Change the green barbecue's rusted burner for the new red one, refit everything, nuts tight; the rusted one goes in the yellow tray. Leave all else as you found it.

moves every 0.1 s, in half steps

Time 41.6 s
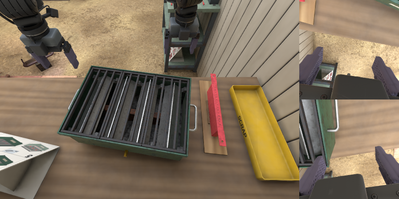C559 R423599347500600500400500502094e384556428 L531608373500600500400500502094e494561456

hold
R500494500 L500494500
R500482500e500482500 L500482500e500482500
R500474500e500470500 L500472500e500468500
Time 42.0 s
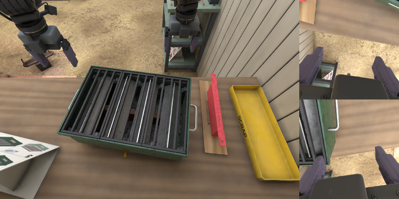C559 R423596347500600500400500502094e384555428 L531605373500600500400500502094e494559456

R500476500e500470500 L501474498e500470500
R499488502e500486500 L500488500e500486500
R500496500
hold
hold
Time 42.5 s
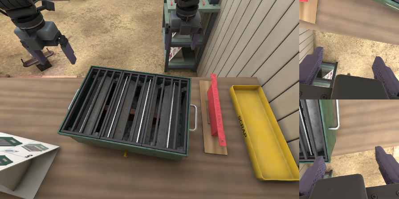C559 R423594347500600500400500502094e384551428 L531603373500600500400500502094e494556456

R494508520500502500460 L481502506500502500460
R487518543500504500460 L458504512500502500460
R477530567500506500460 L435510521500504500460
R475536579500506500500 L421512522500506500500
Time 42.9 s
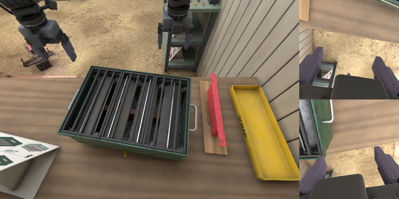C559 R420597355500600500400500504083e380554436 L523604375500600500400500504094e493555461

R475540588500506500460 L412514527500506500500
R475538584500508500460 L410512526500506500460
R480528564500506500472 L411512524499504502471
R488518541500504500500 L419510521499504502500
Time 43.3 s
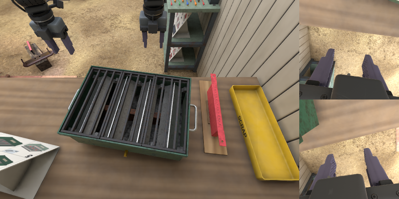C559 R415605373500600500400500509052e371556452 L503607381501600500400501508054e495553472

R493510521 L438508515499504502500
L459506510
L479502505502502501500
hold
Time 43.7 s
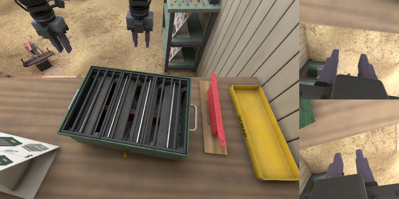C559 R414607376500600500401500510026e370556455 L493608384500600500400500510038e498552475

L500500500
hold
hold
B503504499
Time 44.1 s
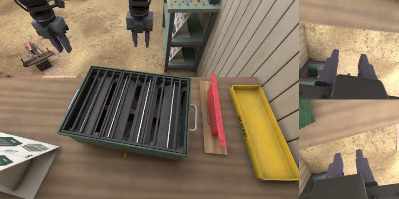C559 R414607376500600500401500510026e370556455 L493608384500600500401500510038e498552474

B509510498
B515517497
B521525497
B527531496
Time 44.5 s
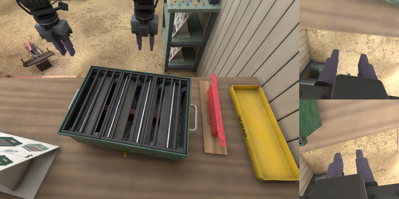C559 R420607370500600500401500511026e377556449 L499608378500600500401500511038e505552468

B532536494
B536541493
B539545493
B541547493
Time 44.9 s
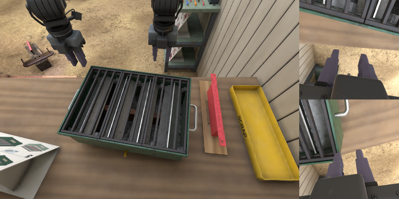C559 R436607354500600500401500513026e395556434 L515608360500600500401500513038e523552450

B543549492
B544550492
B544550492
B543549492
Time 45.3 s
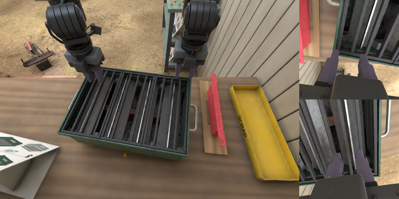C559 R456607334500600500401500515026e416556415 L535608338500600500401500515038e544552428

B540546493
B538543493
B534539494
B530534494
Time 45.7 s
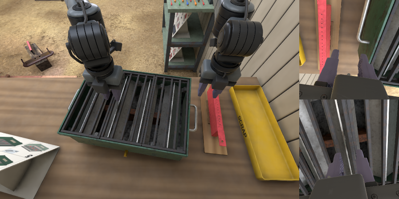C559 R472606316500600500402500517026e434556398 L551608318500600500402500517038e563552408

B525529495
B519523497
B513515498
B507508499
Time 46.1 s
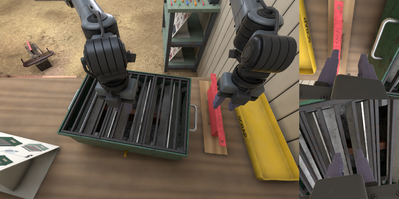C559 R481607306500600500402500519026e443556389 L560608308500600500402500518038e572552398

hold
hold
hold
hold
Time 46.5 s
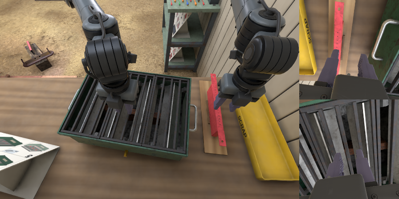C559 R481607306500600500402500519026e444556388 L560608308500600500402500518038e573552397

hold
hold
R504506512
R508512527
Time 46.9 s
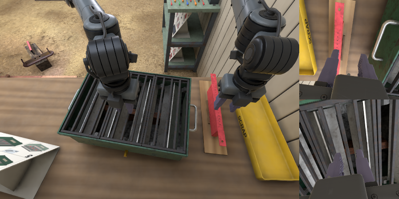C559 R482607308500600500402500519026e444556389 L560608307500600500402500518038e573552397

R512518539
R513522542
R512526535
R508528523
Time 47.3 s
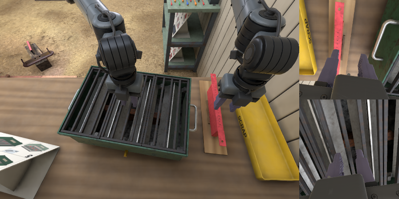C559 R484613316500600500402500519026e441555394 L560608308500600500402500518038e573552397

R503528510
R498524504500500500474
R500514500
R500506500
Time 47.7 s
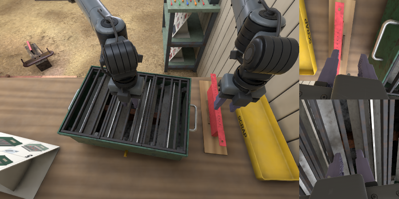C559 R485617317500600500402500519026e441555396 L560608308500600500402500518038e573552397

R501502498
hold
hold
hold
hold
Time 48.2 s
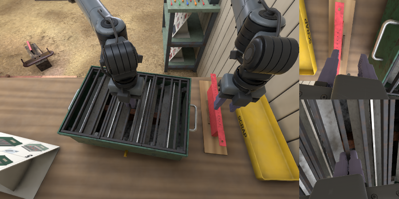C559 R484617317500600500402500518007e441555396 L560608308500600500402500518038e573552397

R502478501
R497456501
R472440504
R444434510
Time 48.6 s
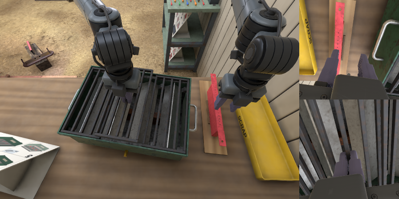C559 R480608318500600500402500518007e439555397 L561608308500600500402500518038e573553397

R418456516
R402484518
R396496522
R395496519
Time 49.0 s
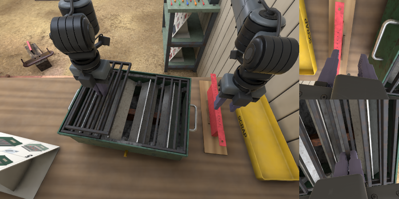C559 R459605322500600500402500518007e439552409 L560608308500600500402500518038e573552397

R395496518
R395494519
R394494521
R392496521
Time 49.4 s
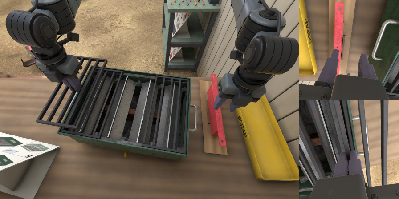C559 R436605327500600500402501518007e449550416 L560608308500600500402500518038e573552397

R395496519
R395496519
R395504519
R401520520
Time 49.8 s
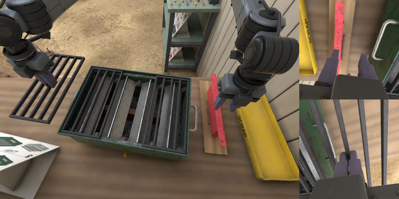C559 R413607332500600500402501518007e459551411 L560608308500600500402500518038e573552397

R429550516
R456580512
R481596509
R495598507
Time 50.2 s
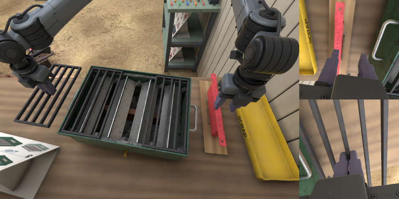C559 R404626335500600500402500519007e462553403 L560608308500600500402500518038e573552397

R501600503
R500600500
R499592497
R499580497
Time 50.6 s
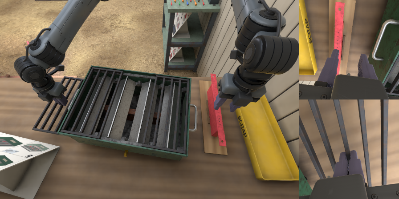C559 R404646336500600500402500519007e460554397 L561608308500600500402500518038e573552397

R499558497
R501538498
R499524497
R499524497500500500519
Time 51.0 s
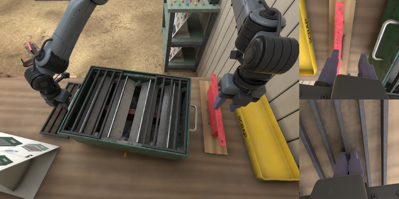C559 R404658335500600500402500519007e457555393 L561608308500600500402500518038e573552397

R499514497
R500502500
hold
R502502501
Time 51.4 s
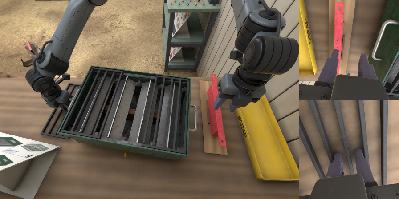C559 R404659335500600500402500519026e456555392 L560608308500600500402500518038e573552397

hold
hold
hold
R502476501
R500450500
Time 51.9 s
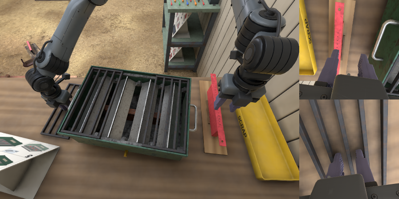C559 R404657335500600500402500519026e457555392 L560608307500600500402500518038e573552397

R500428500
R500408500
R501398498
R500394494
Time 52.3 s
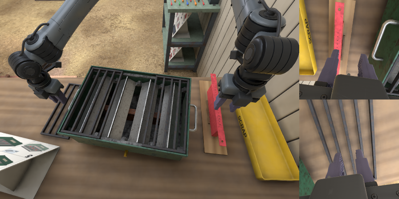C559 R404638335500600500402500519026e461554399 L560608308500600500402500518038e573552397

R500394485
R501398477
R512400470
R529408466
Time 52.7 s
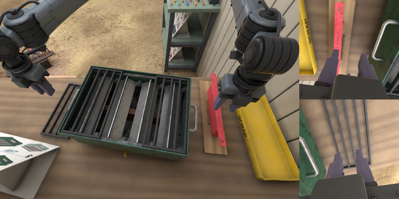C559 R405615330500600499402500519026e459553403 L560608308500600500402500518038e573552397

R559436468
R585464468
R600486472
R605496472
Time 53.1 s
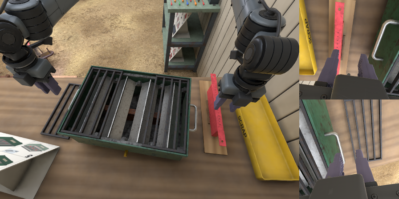C559 R422605323499600500402499519026e452553409 L560608308500600500402500518038e573552397

R606500472
R606500472
R606500474
R606500474
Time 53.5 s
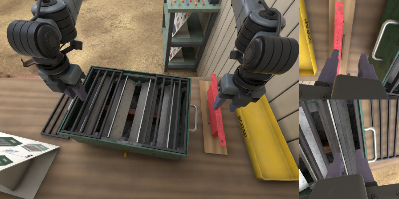C559 R445605317499600500402499519026e443553407 L560608308500600500402500518038e573552397

R606502472
R606502472
R606500472
R606500472
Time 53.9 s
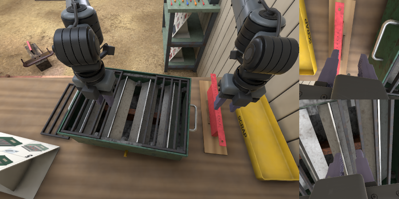C559 R469605311499600500402499519026e440555397 L560608308500600500402500518038e573552397

R605500472
R605500472
R606500474
R606500474
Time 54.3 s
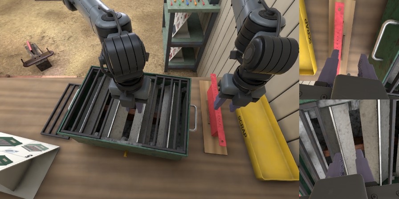C559 R492605305499600500402499519026e446556382 L560608308500600500402500518038e573552397

R599498474
R592498475
R572500482
R548500489
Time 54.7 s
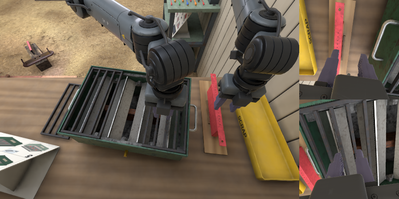C559 R511605300500600500402500519026e457554371 L560608307500600500402500518038e573552397

R524500495
hold
hold
hold
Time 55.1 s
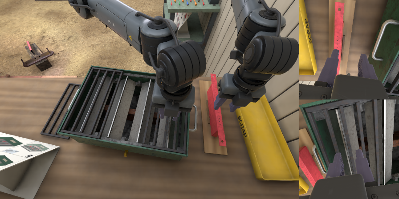C559 R515605299500600500402500519026e459553369 L560608308500600500402500519038e573552397

hold
R501508513
R504518528
R507524542
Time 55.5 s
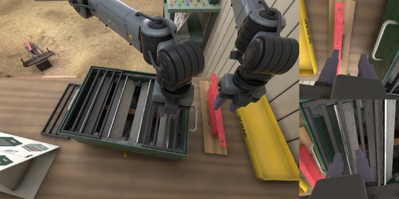C559 R516607302500600500402500519026e458554371 L560608308500600500402500518038e573552397

R508526544
R506530537
R504532523
R502530512
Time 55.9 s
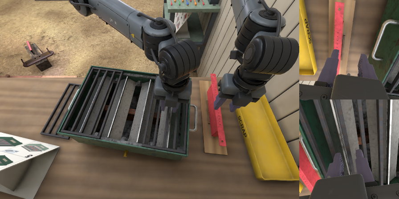C559 R517613310500600500402500519026e456555376 L560608308500600500402500518038e573552397

R500526504502500501474
R500516500
R499508497
hold
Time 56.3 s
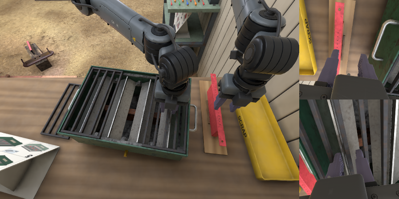C559 R517617311500600501402499519022e457555377 L560608308500600500402500518038e573552397

R500500500
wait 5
R499498502
hold
hold
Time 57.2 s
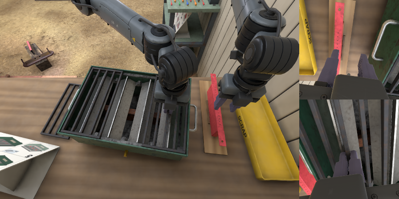C559 R517617310500600501402500518007e457555377 L560608307500600500402500518038e573552397

R499476502
R497454503
R477438504
R453434509
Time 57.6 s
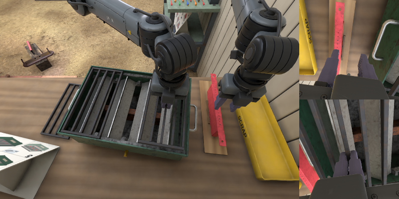C559 R513608312500600501402500518007e454555377 L561608308500600500402500518038e573552397

R423454514
R404482517
R397496520
R397496518
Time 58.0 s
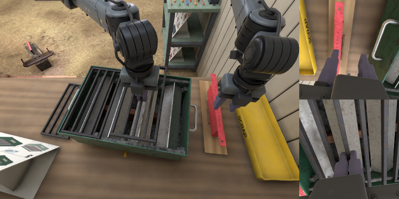C559 R495605316500600501402500518007e442556387 L560608308500600500402500519038e573552397

R397496518
R397496518
R397496520
R397494518
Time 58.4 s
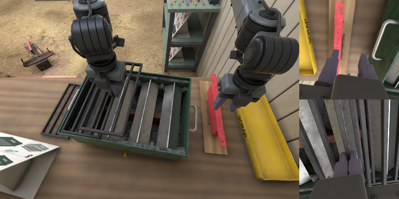C559 R469605321500600501402500518007e436553402 L560608308500600500402500518038e573552397

R397494518
R395496518
R397496518
R397494518
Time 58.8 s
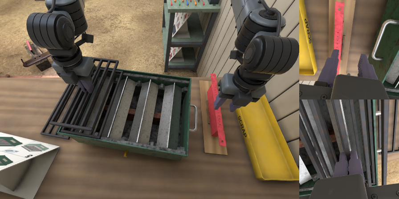C559 R447605325500600501402500518007e441551414 L560608308500600500402500518038e573552397

R395496518
R395496519
R395494519
R395496519
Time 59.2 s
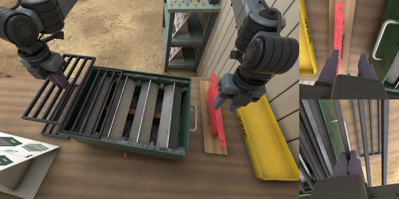C559 R427605329500600501402500518007e452551415 L561608308500600500402500518038e573552397

R397504518
R404518519
R428548518
R455576514
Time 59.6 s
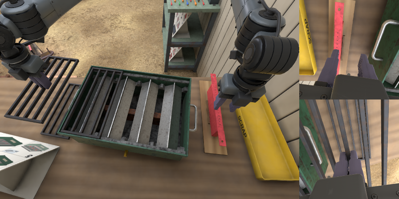C559 R406613334500600500402500518007e459552407 L560608308500600500402500518038e573552397

R481594509
R494598504
R499598502500500500500
R502596501
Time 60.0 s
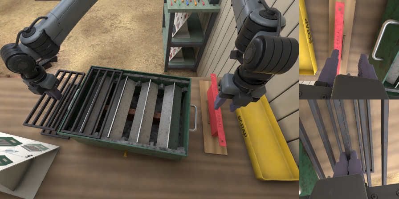C559 R404636336500600500402500519007e462553400 L561608308500600500402500518038e573552397

R500588500e496506462
R498574499
R501552498
R501532498
